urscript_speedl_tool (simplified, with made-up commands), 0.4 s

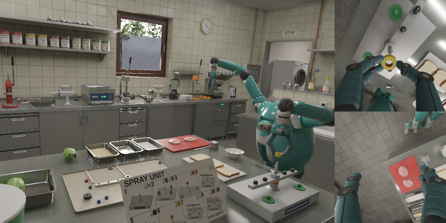R 397 196 2182, 0 100 0, 20 0 -98, 126, tips 0 -75 146, 12 74 147, -12 74 147. L 567 399 1170, 0 100 -1, -91 0 42, 25, tips 0 20 145, 12 -22 146, -12 -22 146. Base. Camera 640, 1 19 98, 100 -6 0

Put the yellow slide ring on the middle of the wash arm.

right: speedl(in_tool([0.000, 0.000, 0.000, 0.00, 0.00, 0.00]), a=5)
right: rq_move(0)
right: set_thumb([0.000, 0.000, 0.000])
right: set_index([0.000, 0.000, 0.000])
right: set_middle([0.000, 0.000, 0.000])
left: speedl(in_tool([0.023, 0.006, 0.013, 0.03, 0.01, 0.00]), a=5)
left: rq_move(235)
left: set_thumb([0.000, 0.000, 0.000])
left: set_index([0.000, 0.000, 0.000])
left: set_middle([0.000, 0.000, 0.000])
set_base([0.000, 0.000, 0.000])
